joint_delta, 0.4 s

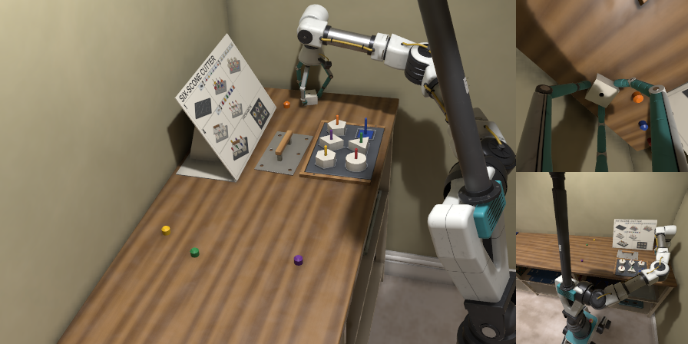R joints 131 47 -104 61 95 -92 -24, 790 -507 23, 13 -8 -99, 80 60 6, 54, tips 0 -32 199, 30 16 200, -30 16 199. Torso joints 124. Base. Camera -120 1110 1074, 47 -66 -59, -84 -53 -7

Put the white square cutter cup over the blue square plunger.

R534512482534514486526483t500504499i490495497m510496497 B500500500
